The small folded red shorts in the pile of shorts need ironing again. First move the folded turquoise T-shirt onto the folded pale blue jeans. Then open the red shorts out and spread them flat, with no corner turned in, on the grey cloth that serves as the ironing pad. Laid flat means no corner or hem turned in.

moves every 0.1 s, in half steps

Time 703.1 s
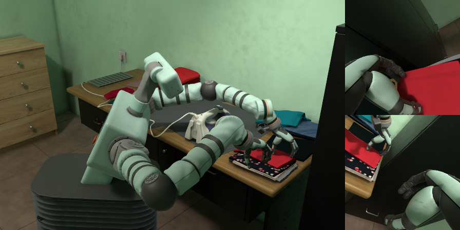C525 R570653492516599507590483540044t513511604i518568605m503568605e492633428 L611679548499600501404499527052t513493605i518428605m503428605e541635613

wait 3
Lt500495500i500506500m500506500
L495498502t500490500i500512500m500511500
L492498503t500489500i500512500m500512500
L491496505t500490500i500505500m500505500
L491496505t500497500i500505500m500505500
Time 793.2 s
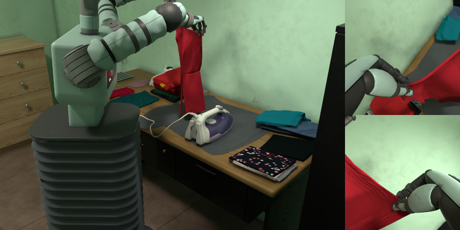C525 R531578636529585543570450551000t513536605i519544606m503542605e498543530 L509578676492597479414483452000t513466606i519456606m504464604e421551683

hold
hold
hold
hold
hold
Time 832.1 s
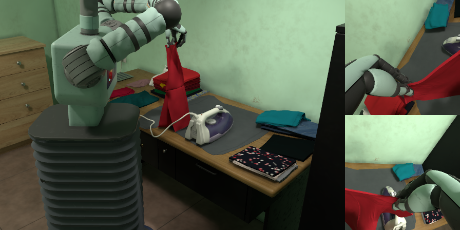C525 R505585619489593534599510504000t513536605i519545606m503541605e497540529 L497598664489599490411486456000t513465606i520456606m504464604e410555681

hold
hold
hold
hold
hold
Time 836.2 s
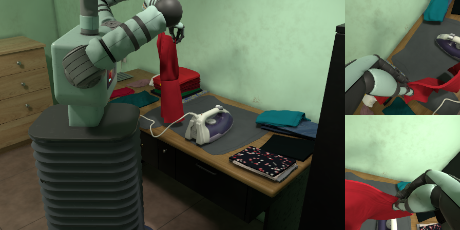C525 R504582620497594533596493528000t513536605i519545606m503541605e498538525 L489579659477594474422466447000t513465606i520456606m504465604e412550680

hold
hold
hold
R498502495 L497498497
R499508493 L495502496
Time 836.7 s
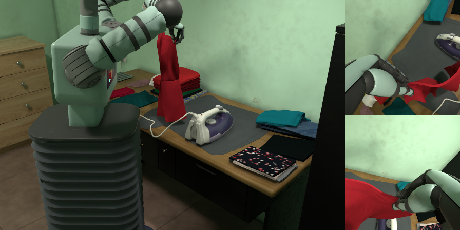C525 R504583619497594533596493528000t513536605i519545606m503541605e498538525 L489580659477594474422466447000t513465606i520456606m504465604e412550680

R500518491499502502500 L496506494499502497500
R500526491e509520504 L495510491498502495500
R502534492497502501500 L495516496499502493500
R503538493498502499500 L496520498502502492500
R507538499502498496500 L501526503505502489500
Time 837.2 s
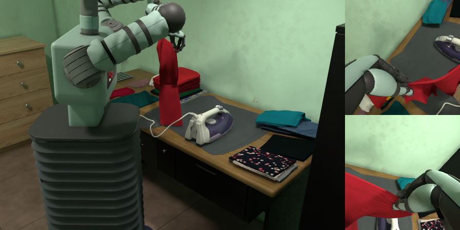C525 R505592618497595532596494526000t513536605i519545606m503541605e500542525 L488585658482595474420470448000t513466606i520456606m504464604e408553680

R510536507505494494500 L503530508506502487500
R514534513507492490500 L506532511506500487500
R515534516505490489500 L509534515507500485500e484524497
R518530519507490490500 L511534518507500485500e485524500
R521528521509490489500e501518512 L512530521506498487500e489518499
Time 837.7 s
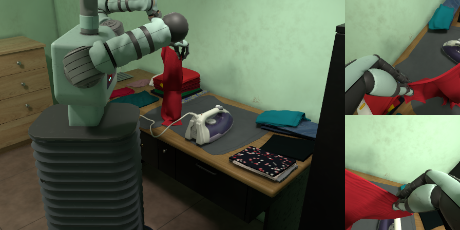C525 R510602623502593537593484534000t513536605i519545606m503541605e502550526 L492595663494598480416484448000t513465606i520456606m504465604e404558679

R522524523509488489500 L514526522507496490500e496512500
R524520524507488490500 L514524522506496492500
R529518524509488491500 L517522521505496494500
R530516525509486491500 L519518522505496494500
R530516527508486493500 L518518524505496494500
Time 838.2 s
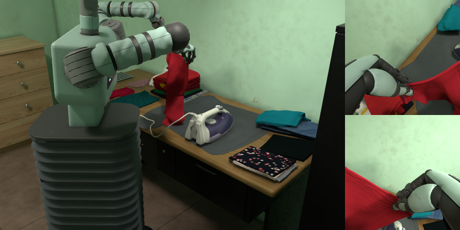C525 R519608631505590544586474543000t513536605i519545606m503541605e504558528 L497603670501599484418492444000t513465606i520456606m504465604e404559679

R528516526508488493500 L516520523503496493500
R528516526510488492500 L516520523503496493500
R528516526510486492500 L516518523505498494500
R525514522508488493500 L515516520504498495500
R520512518507490494500e493522515 L512512517504496495500e508508506
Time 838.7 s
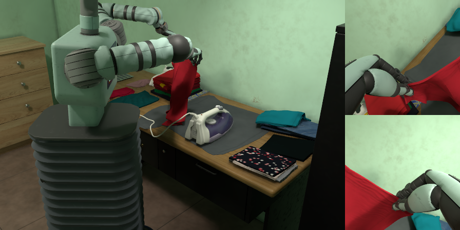C525 R527613639505586551579465551000t513536605i519544606m503541605e504568531 L503609677506599487419498442000t513465606i520456606m504465604e407559681

R514508513504492495500e493510515 L508508510
R507502508504496495500e494504513 L504504506
R501498503 L499500502501500498500
hold
hold
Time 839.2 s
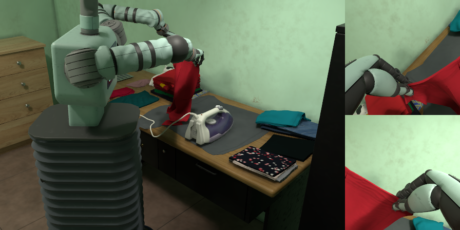C525 R528614641506585553577462552000t513536605i519544606m503541605e503569532 L504610678508599489419500441000t513465606i520456606m504465604e408561681

hold
L499496497
hold
hold
hold
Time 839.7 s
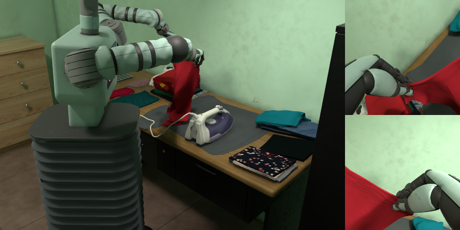C525 R528614641506585553577462552000t513536605i519544606m503541605e503569532 L504610678508599489419500441000t513465606i520456606m504465604e408561681

hold
hold
hold
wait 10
R494490493500500500500 L496490494
R490482489499502502500 L493482490499502502500
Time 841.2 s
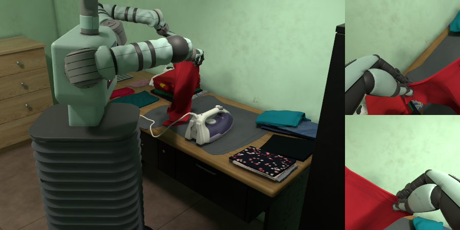C525 R528614640506585553577462552000t513536605i519544606m503541605e503568532 L504610678508599489419500441000t513465606i520456606m504465604e408560681

R483470484497504503500 L489470486496502505500
R477458478496504505500 L487460481495502506500
R471448471494506504500 L484452477495504506500
R468442468494506504500 L483446475494506508500
R467440465493508506500 L481444474494506508500
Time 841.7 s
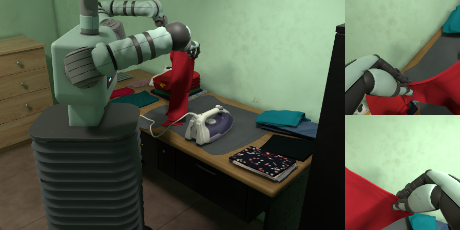C525 R522603634505587549580467550000t513536605i519544606m503541605e503556528 L500599673501599484418492444000t513465606i520456606m504465604e407558680

R466442464493508506500 L480444471494506508500e504498502
R462446463496508505500 L479448468496508509500e507498503
R458452461496508505500 L478454466495508511500e510492502
R456458458496508505500 L477458463495510511500
R455462455497508503500 L477460463496510509500
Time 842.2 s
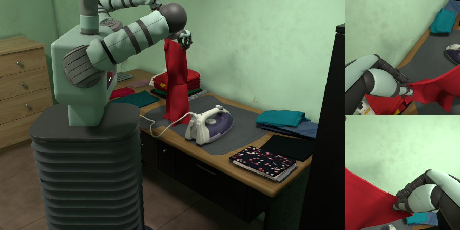C525 R512590624505589545585473544000t513536605i519544606m503541605e501541521 L495587665491598480415483451000t513465606i520456606m504465604e408557681

R454464452497510501500 L475462462498510510500
R453466454497510501500 L474462460498510510500
R456470458497508503500 L477466463496510509500
R463474465497506503500 L480472471496508509500
R474480475499506502500 L486478478498506505500
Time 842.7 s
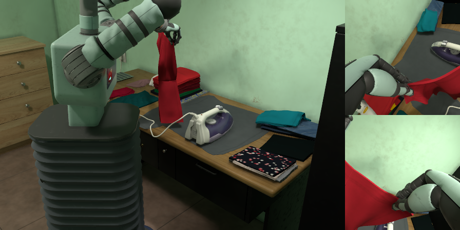C525 R501582613507590542589475538000t513536605i519544606m503541605e496530515 L488578656481596479413474459000t513466606i520456606m504464604e410553681

R483486484 L491484485498504504500
R491492491
hold
hold
hold
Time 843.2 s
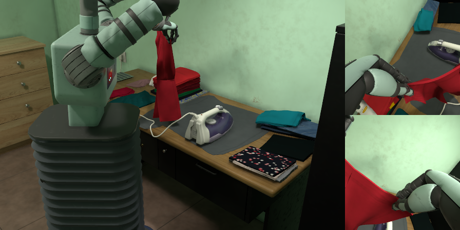C525 R499580611507590542590475537000t513536605i519544606m503541605e495528514 L488576654479596479412472461000t513466606i520456606m504464604e411552681

R497498497
hold
hold
hold
hold
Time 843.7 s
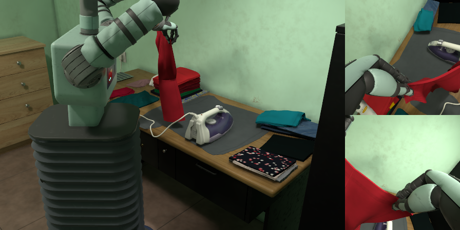C525 R499580611507590542590475537000t513536605i519544606m503541605e495528514 L487576654479596479412472461000t513466606i520456606m504464604e411552681

hold
hold
hold
hold
hold
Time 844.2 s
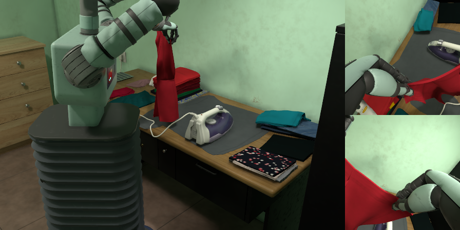C525 R499580611507590542590475537000t513536605i519545606m503541605e495528514 L487576654479596479412472461000t513466606i520456606m504464604e411552681

hold
hold
hold
hold
hold
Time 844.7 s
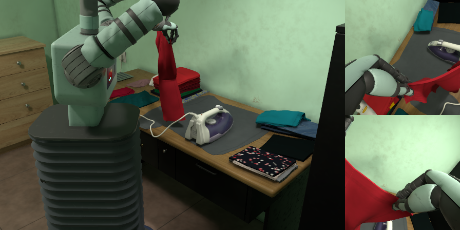C525 R499580611507590542590475537000t513536605i519545606m503541605e495528514 L487576654479596479412472461000t513466606i520456606m504464604e411552681

hold
hold
hold
hold
hold
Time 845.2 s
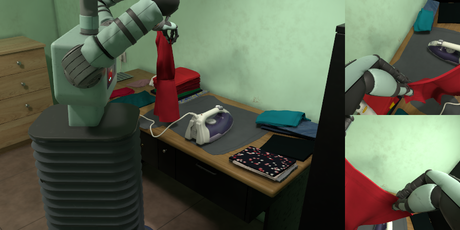C525 R499580611507590542590475537000t513536605i519545606m503541605e495528514 L487576654479596479412472461000t513465606i520456606m504464604e411552681

hold
hold
hold
hold
hold
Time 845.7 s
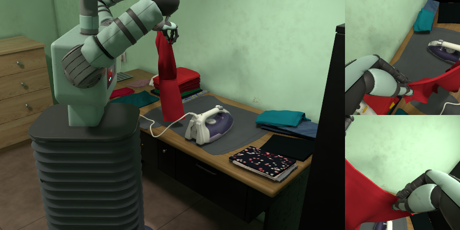C525 R499580611507590542590475537000t513536605i519545606m503541605e495528514 L487576654479596479412472461000t513465606i520456606m504464604e411552681

hold
hold
hold
hold
R554498555508486488500 L545502551509500484500e513516510
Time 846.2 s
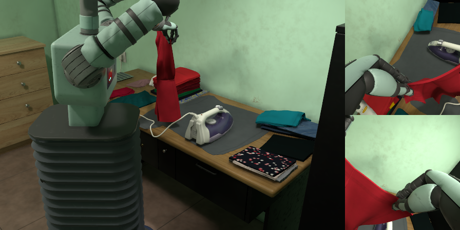C525 R499580611507590542590475537000t513536605i519545606m503541605e495528514 L487576654479596479412472461000t513465606i520456606m504464604e411552681

R610500614514468478500 L594506607519500469500e526522516
R638502636522460475500 L616506630521500463500e532518517
R641496629527458475500 L616500626525500461500
R615480595528462478500 L591480594524500462500i493533479
R579470558525470483500e492558551 L558470560519500469500
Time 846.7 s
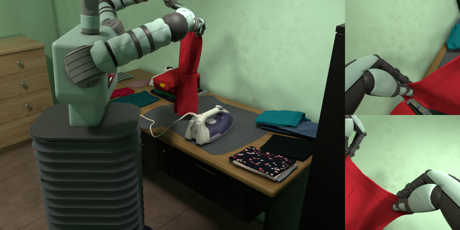C525 R532579643507580560566451557000t512536605i519544606m503541605e502551529 L517577685509599496409507459000t513465606i520456606m504465604e420556684

R538504526517482492500i495468480e493550539 L525508527512496479500
R513560506505494502500e500556520 L502564505504492491500
R501618498494502513500e503572517 L491620496500486500500
R494650495489506519500e501580518 L484654491498482505500
R483650490487508518500e501584507 L469652481493478510500
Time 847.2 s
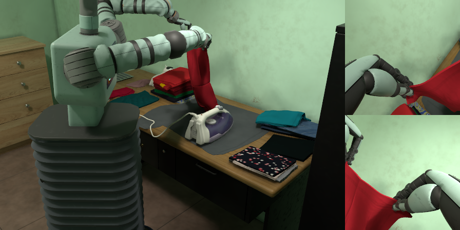C525 R537601646498579562566454560000t512536605i519544606m503541605e502568535 L519600688516599501414514451000t513465606i520456606m504465604e418557684

R474620484489508515500 L459620475492478512500
R478566486 L470566480494486508500m501511492
R487516490497502501500 L487516490
R494498493
hold
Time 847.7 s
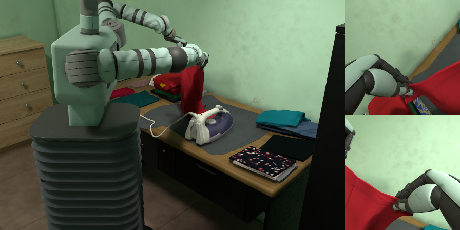C525 R533618644496582558571462560000t512536605i519544606m503541605e502578534 L513617684510599498419507441000t513465606i520456606m504465604e418556684

hold
hold
hold
L499496497
hold
